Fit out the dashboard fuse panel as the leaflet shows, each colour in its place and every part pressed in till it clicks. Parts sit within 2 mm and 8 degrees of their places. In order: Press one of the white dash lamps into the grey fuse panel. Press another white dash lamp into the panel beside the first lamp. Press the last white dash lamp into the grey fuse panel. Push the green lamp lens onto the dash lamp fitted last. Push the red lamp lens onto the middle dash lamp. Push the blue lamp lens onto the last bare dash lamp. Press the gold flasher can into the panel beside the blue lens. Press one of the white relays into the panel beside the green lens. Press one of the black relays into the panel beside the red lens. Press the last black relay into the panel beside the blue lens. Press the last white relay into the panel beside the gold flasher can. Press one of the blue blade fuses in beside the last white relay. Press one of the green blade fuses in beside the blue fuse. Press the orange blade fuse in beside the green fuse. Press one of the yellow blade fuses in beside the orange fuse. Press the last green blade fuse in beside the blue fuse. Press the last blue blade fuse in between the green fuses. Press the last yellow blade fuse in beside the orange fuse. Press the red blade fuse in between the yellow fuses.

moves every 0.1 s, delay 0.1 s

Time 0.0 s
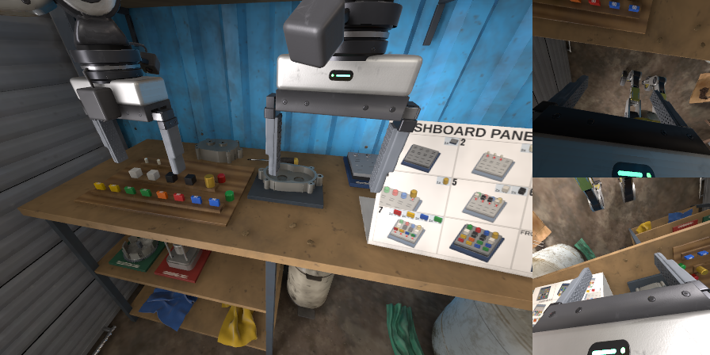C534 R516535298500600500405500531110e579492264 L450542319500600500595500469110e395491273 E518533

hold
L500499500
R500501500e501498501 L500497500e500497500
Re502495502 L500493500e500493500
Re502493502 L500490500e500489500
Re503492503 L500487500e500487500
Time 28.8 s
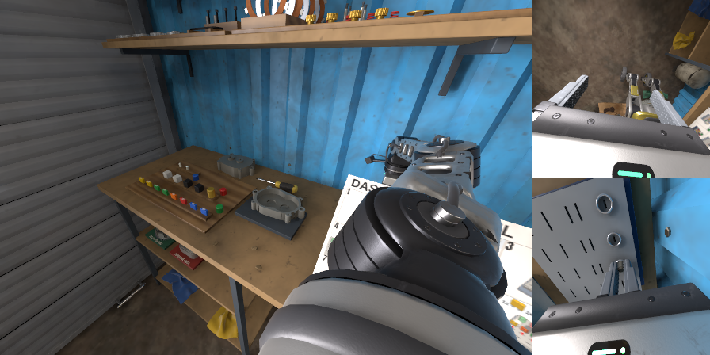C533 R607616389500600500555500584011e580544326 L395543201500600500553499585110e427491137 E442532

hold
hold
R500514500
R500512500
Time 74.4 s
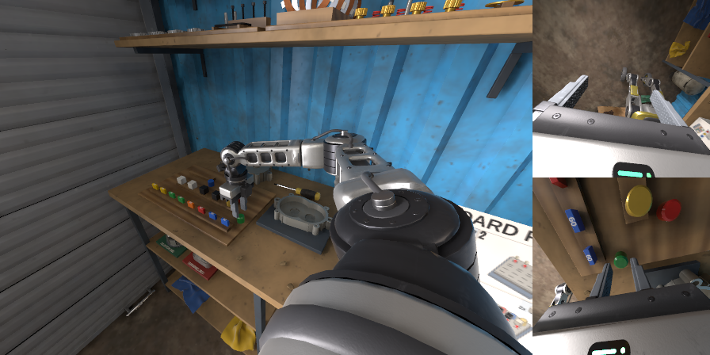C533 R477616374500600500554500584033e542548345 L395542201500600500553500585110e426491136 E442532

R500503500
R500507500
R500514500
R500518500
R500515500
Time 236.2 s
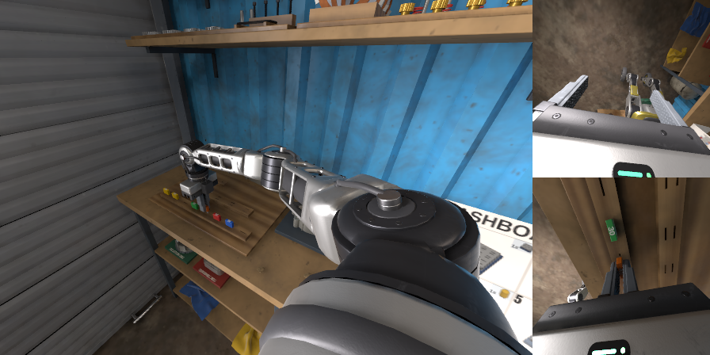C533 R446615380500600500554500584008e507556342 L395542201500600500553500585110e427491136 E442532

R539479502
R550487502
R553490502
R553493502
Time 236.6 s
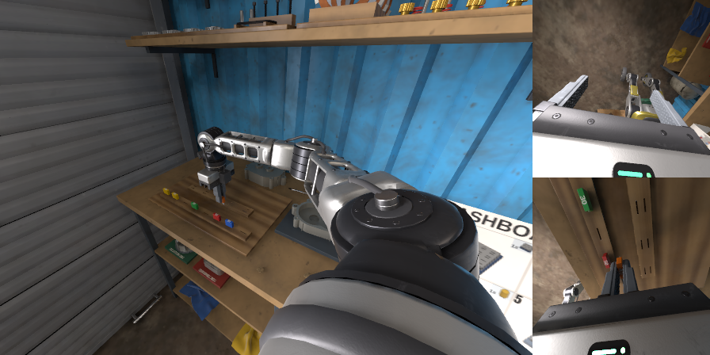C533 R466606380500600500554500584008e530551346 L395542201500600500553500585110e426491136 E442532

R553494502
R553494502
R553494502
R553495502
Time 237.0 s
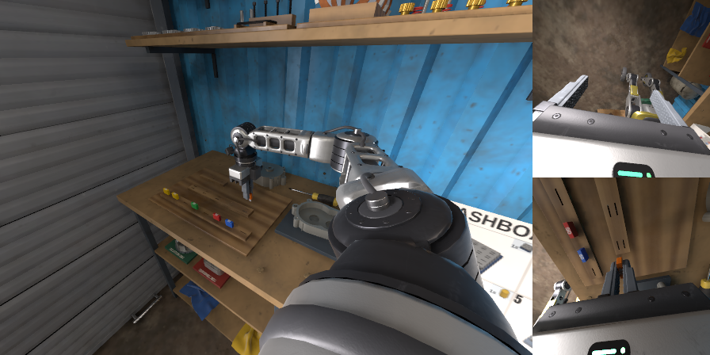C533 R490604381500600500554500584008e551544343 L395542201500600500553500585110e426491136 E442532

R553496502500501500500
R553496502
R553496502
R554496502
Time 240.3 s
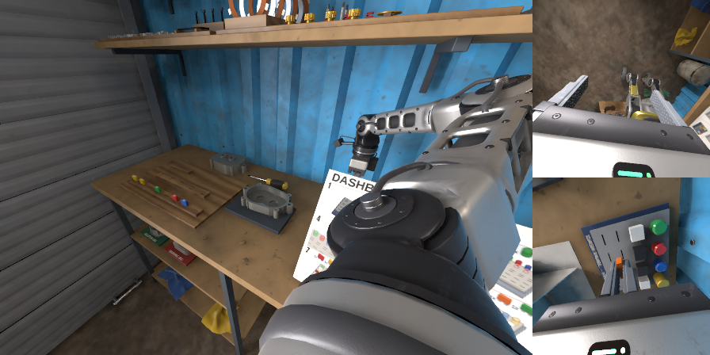C533 R573599384500600500555500583008e583519318 L395542201500600500553500585110e426491136 E442532

hold
hold
hold
hold
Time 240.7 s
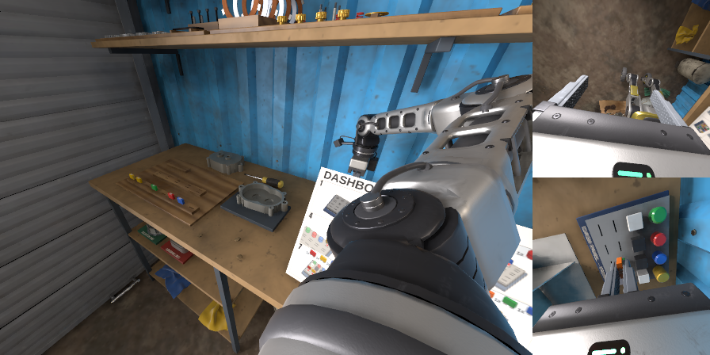C533 R574599384500600500555500583008e584519317 L395542201500600500553500585110e427491136 E442532

R501500499
hold
hold
hold
R500501500
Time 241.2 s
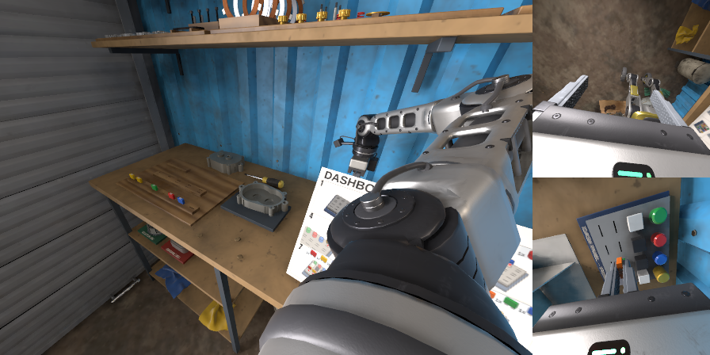C533 R574599384500600500555500583008e584519317 L395542201500600500553500585110e427491136 E442532

R498504501
R496508502
R495515503500499500500
R495521503
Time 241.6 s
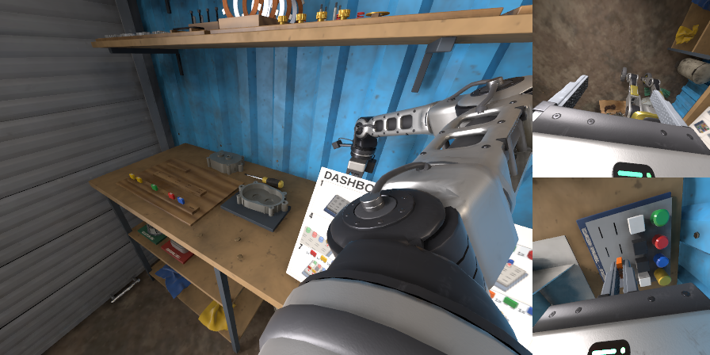C533 R573601385500600500555500583008e583519318 L395542201500600500553500585110e427491136 E442532

R497520502
R499514500
R500507500
R500503500
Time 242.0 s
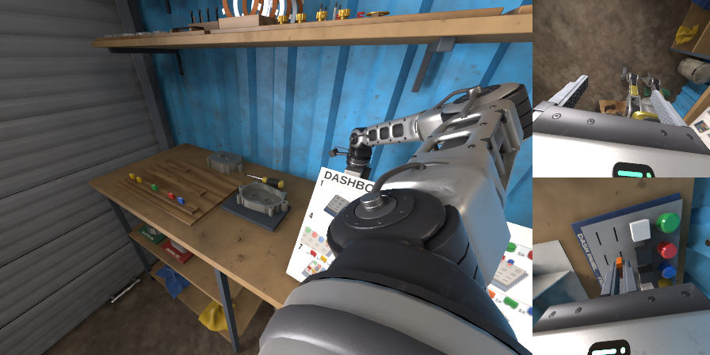C533 R571609385500600500555500584008e581522321 L395542201500600500553500585110e426491136 E442532

hold
hold
hold
R500507500
R500512500
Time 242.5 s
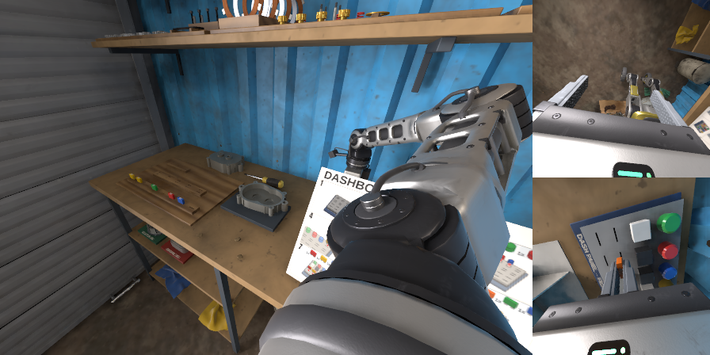C533 R572609385500600500555500584008e581523322 L395542201500600500553500585110e426491136 E442532

R500512501
R500509501
R500509500
R500510500
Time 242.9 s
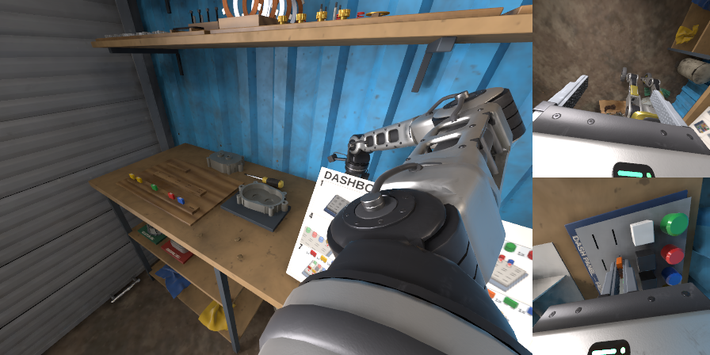C533 R572614386500600500555500584008e580524323 L395542201500600500553500585110e427491136 E442532

R500512500
R500513500
R500512500
hold
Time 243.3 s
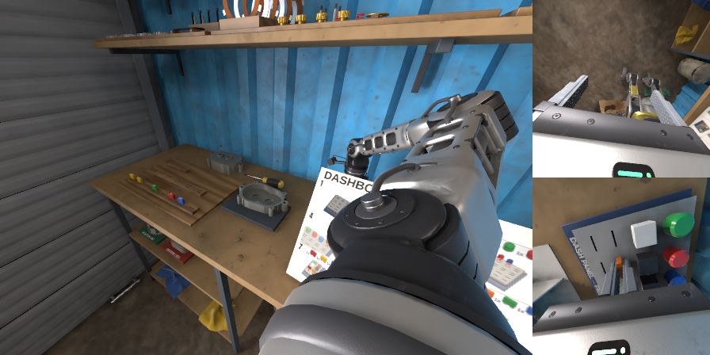C533 R572616386500600500555500584008e580525324 L395542201500600500553500585110e427491137 E442532

R500504500
R500500500
R500499500
hold
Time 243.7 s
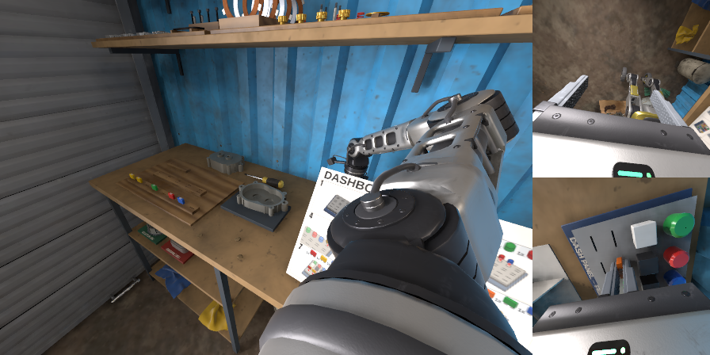C533 R571616385500600500554500584008e579525324 L395542201500600500553500585110e426491136 E442532

hold
R500499500500500500510
R500499500500500500508
hold
hold
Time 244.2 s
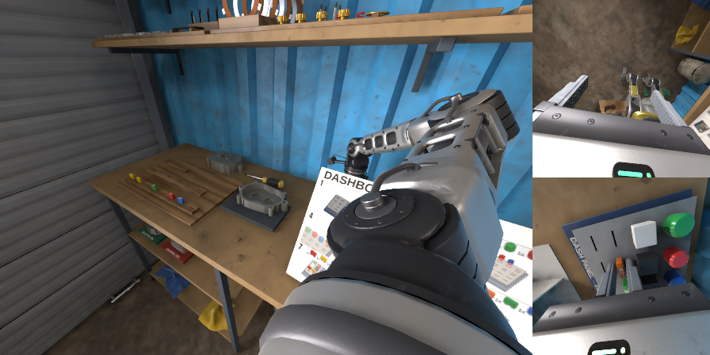C533 R571616385500600500554500584017e579525324 L395542201500600500553500585110e427491136 E442532

hold
hold
Re503505498
Re505507496
Re506509495
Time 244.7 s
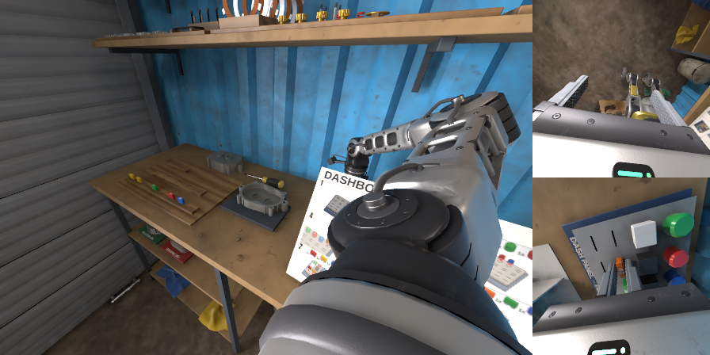C533 R571616385500600500555500584016e581526323 L395542201500600500553500585110e427491136 E442532

Re506512496
Re506511494
Re505510495
Re505513496
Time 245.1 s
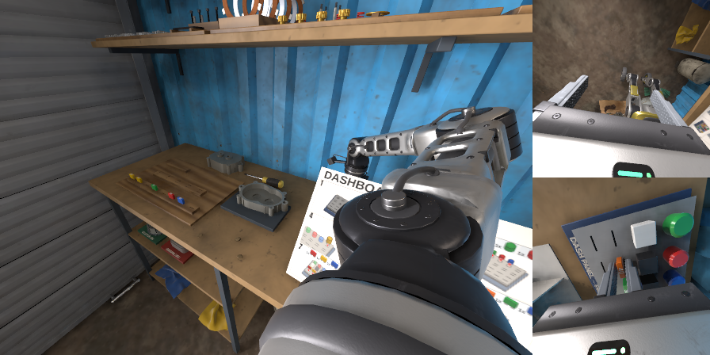C533 R572616385500600500555500584016e583530321 L395542201500600500553500585110e426491136 E442532

hold
hold
Re501504500
hold
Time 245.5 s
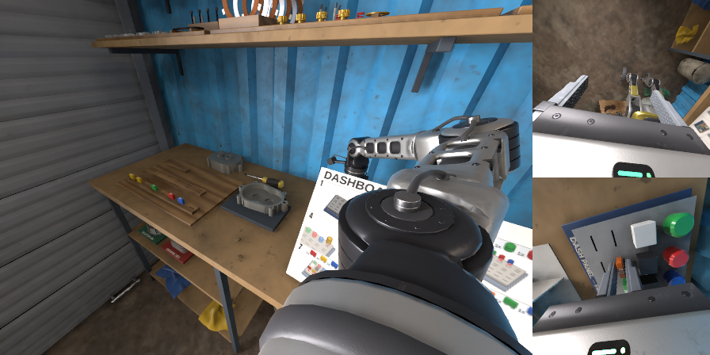C533 R572616385500600500554500584016e584533320 L395542201500600500553500585110e426491136 E442532

hold
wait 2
R500499500
R500493500
R499486500
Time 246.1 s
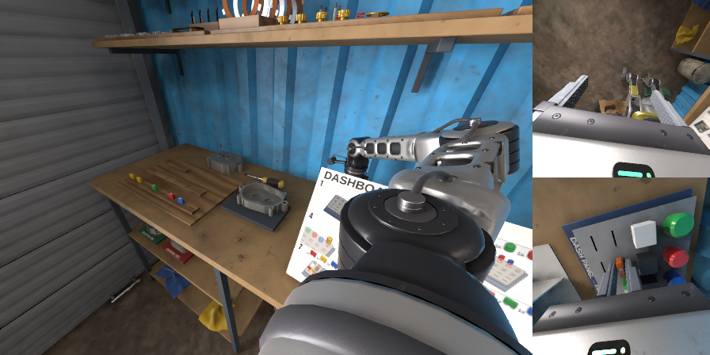C533 R571616385500600500554500584016e584534319 L395542201500600500553500585110e426491136 E442532

R495476501
R487469504500500500505
R471473508
R456481513
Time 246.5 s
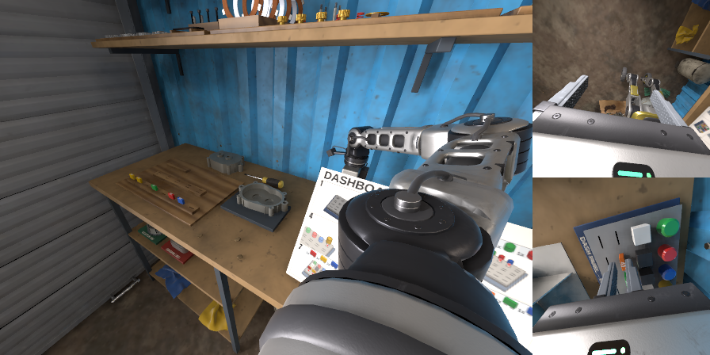C533 R568605387500600500555500584021e584532320 L395542201500600500553500585110e426491136 E442532

R448489515
R447492515e477508524
R447494515e474510524
R447495515
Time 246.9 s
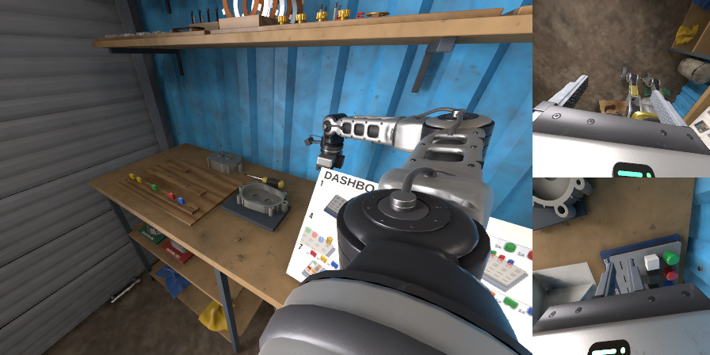C533 R545599393500600500555500584021e574534330 L395542201500600500553500585110e426491136 E442532

R446497513
R446498511
R446498508
R445499504
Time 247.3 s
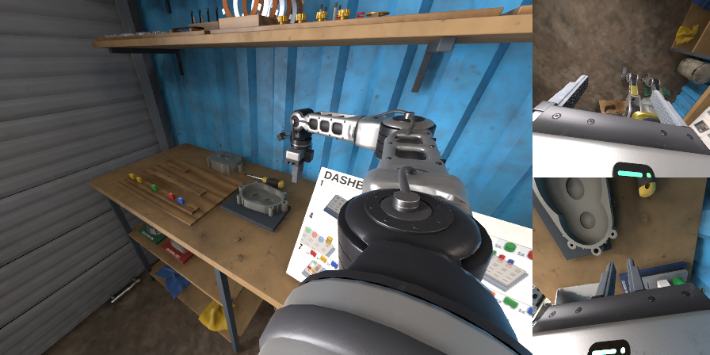C533 R522598399500600500555500584021e559538340 L395542201500600500553500585110e427491136 E442532

R445499499
R446499495
R446499490
R447500487500499500500
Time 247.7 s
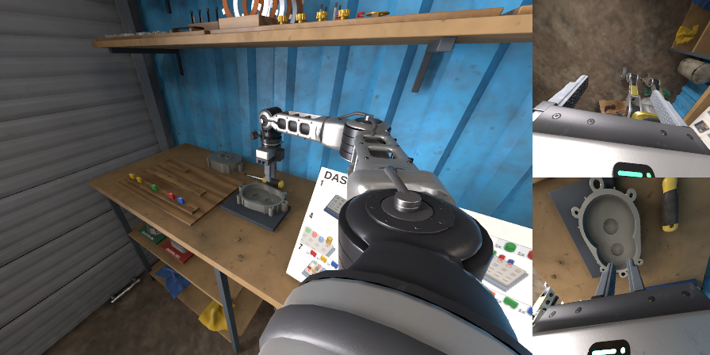C533 R498598398500600500555500584021e545540345 L395542201500600500553500585110e427491136 E442532

R447501485e466500507
R447501484
R448500482
R449501481
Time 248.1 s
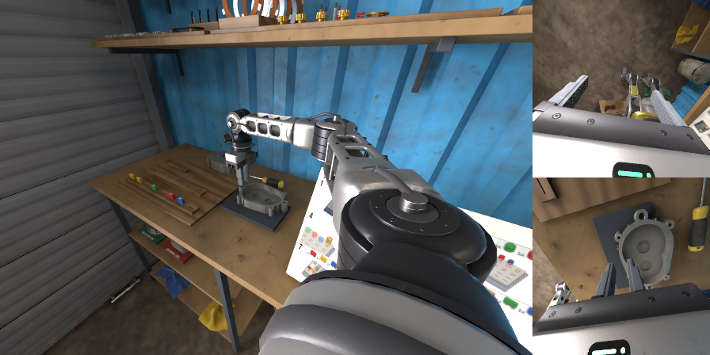C533 R477598392500600500554500584021e533540347 L395542201500600500553500585110e427491136 E442532

R449501481
R450502481
R460501483
R471501487
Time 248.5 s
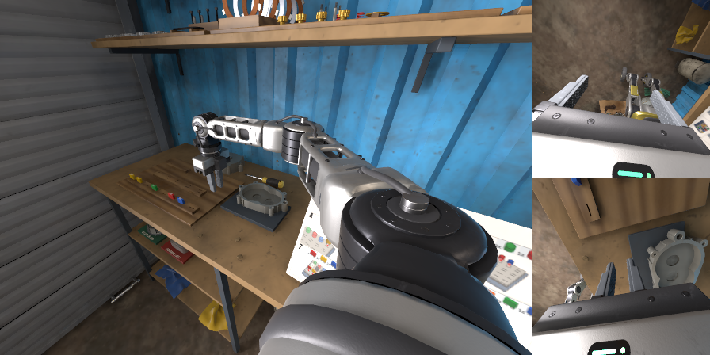C533 R452599383500600500554500584021e513542346 L395542201500600500553500585110e427491136 E442532

R480501492
R486501495
R493500497
R498500499
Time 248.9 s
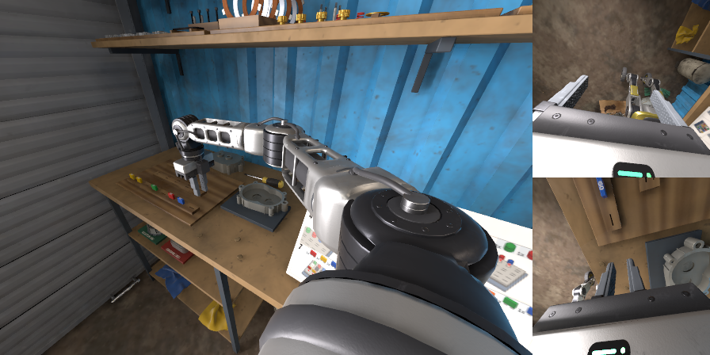C533 R444599379500600500554500584021e508542345 L395542201500600500553500585110e427491136 E442532

hold
hold
R500500500 B501500500
B505500500
B513500500
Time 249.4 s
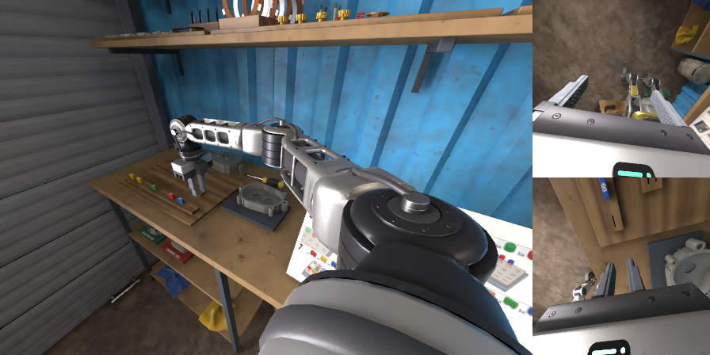C533 R444599379500600500554500584021e507542345 L395542201500600500553500585110e426491136 E442532

B522500500
B531500500
B539500500
B547500500
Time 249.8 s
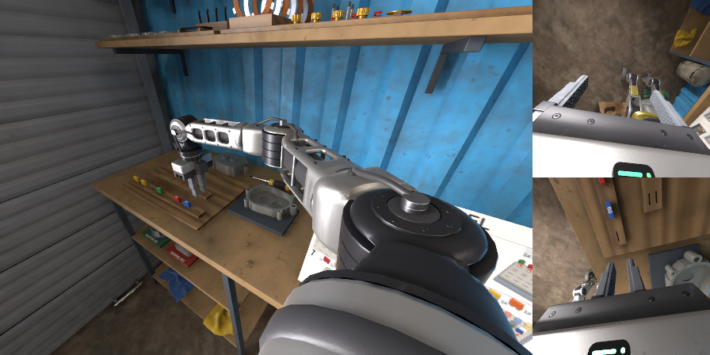C533 R444599379500600500554500584021e507542345 L395542201500600500553500585110e426491136 E442532

B553500500
B559500500
B563500500
B566500500
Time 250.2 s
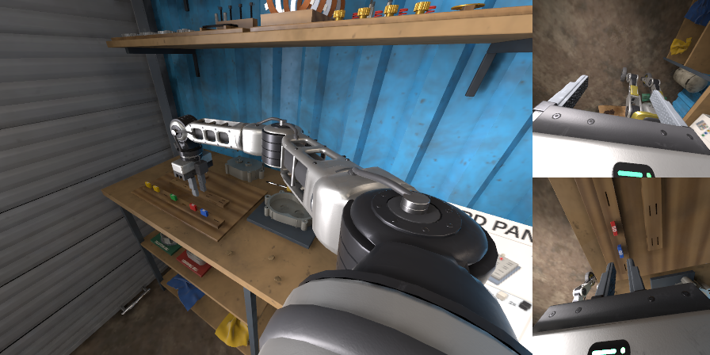C533 R444599379500600500554500584021e510542343 L395542201500600500553500585110e429491134 E442532

B568500500
B569500500
B568500501
B566500501
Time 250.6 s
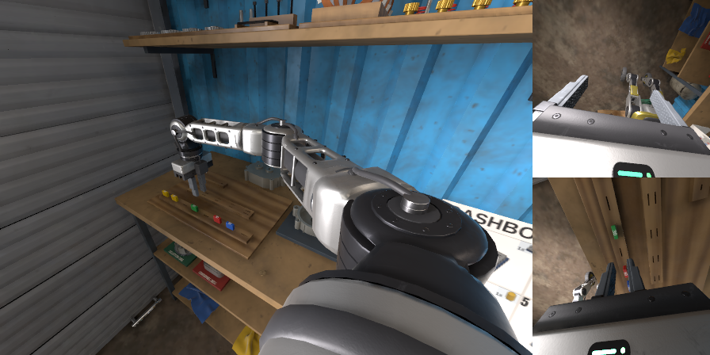C533 R444599379500600500554500584021e511542343 L395542201500600500553500585110e430491134 E442532

B564500500
B560500500
B554500500
B548500500
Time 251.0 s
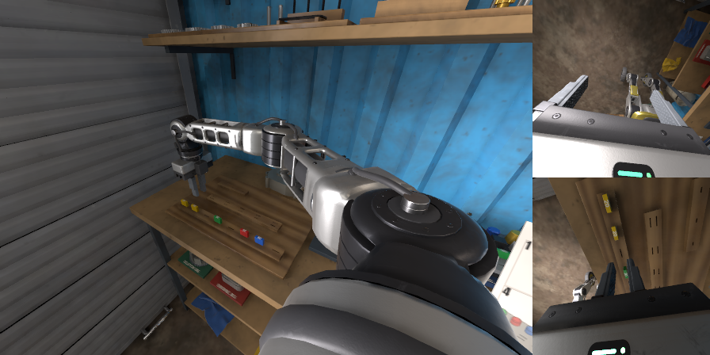C533 R444599379500600500554500584021e508542345 L395542201500600500553500585110e427491136 E442532

B541500500
B533500500
B524500500
B515500500
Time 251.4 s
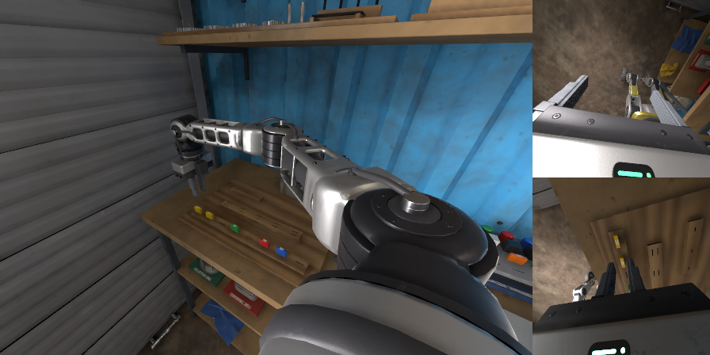C533 R444599379500600500554500584021e508542345 L395542201500600500553500585110e427491136 E442532

B507500500
hold
hold
hold
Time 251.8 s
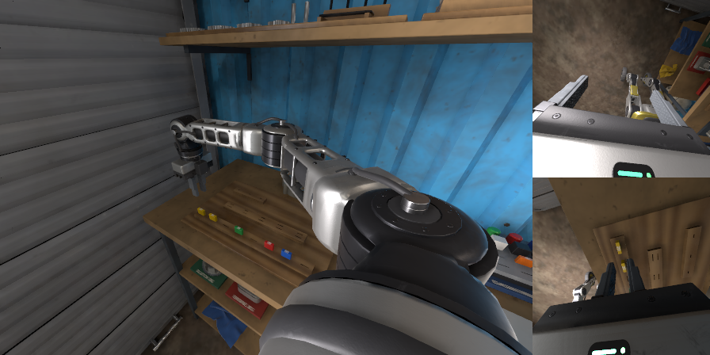C533 R444599379500600500554500584021e507542345 L395542201500600500553500585110e426491136 E442532

hold
hold
R498505500
R495513500
R494524500
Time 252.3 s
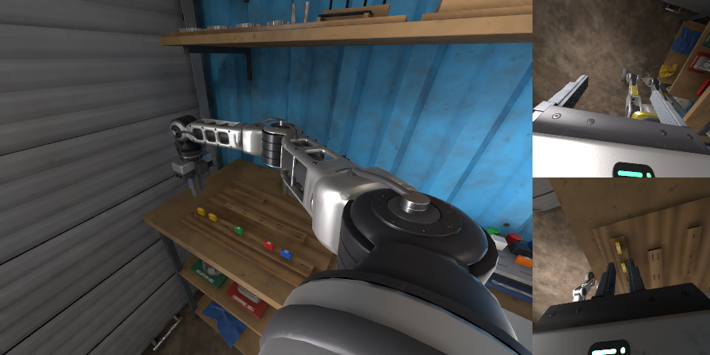C533 R444600379500600500554500584021e507542345 L395542201500600500553500585110e426491136 E442532

R495531500500499500500
R497528500
R499520501
R500511500
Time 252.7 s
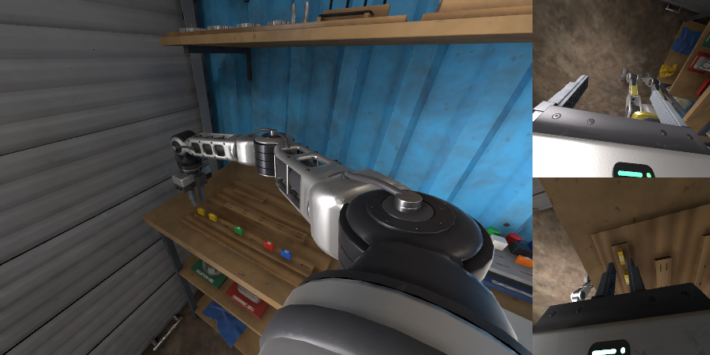C533 R442611379500600499553500585021e504547343 L395542201500600500553500585110e427491136 E442532

R499505500
hold
R500500500
hold
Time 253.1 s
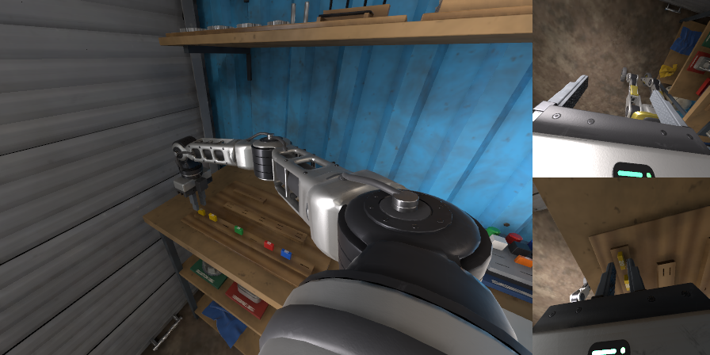C533 R442614379500600500553500585021e503549343 L395542201500600500553500585110e426491136 E442532

hold
hold
hold
R501500500
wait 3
R500506499
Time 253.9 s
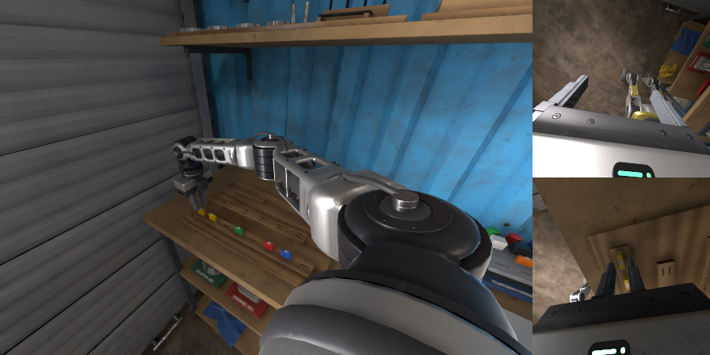C533 R442614379500600500553500585021e503549343 L395542201500600500553500585110e426491136 E442532

R501513499
R501516500
R500515501
R500510500
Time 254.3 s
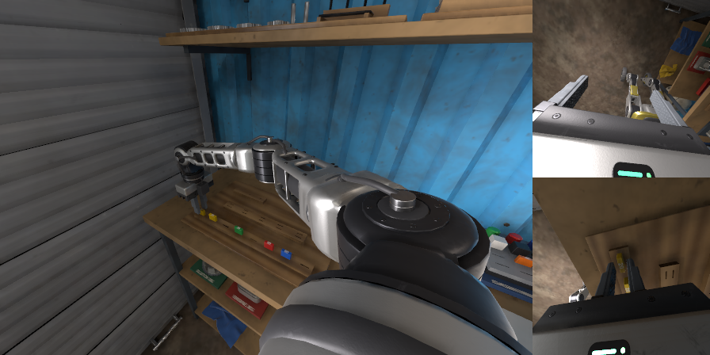C533 R442618379500600500553500585021e503551342 L395542201500600500553500585110e426491136 E442532

R500504500
hold
R500500500500500500479
hold
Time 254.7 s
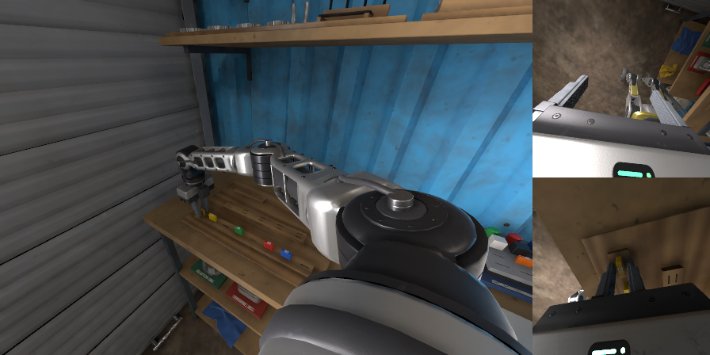C533 R442621379500600500553500585021e502552342 L395542201500600500553500585110e426491136 E442532

hold
hold
R499499500
R499494500
R502487500
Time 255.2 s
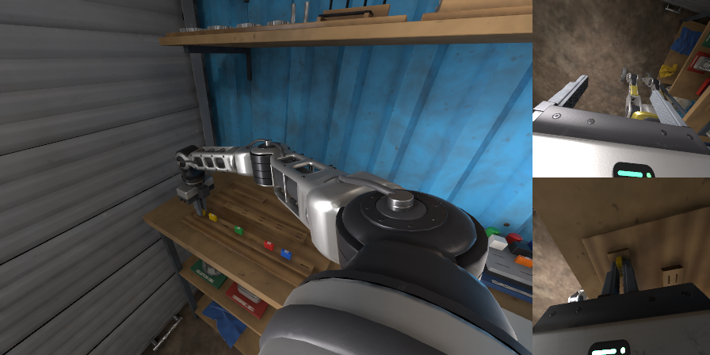C533 R442621379500600500553500585008e502552342 L395542201500600500553500585110e426491136 E442532

R514480501
R528477503
R540479504
R548483504
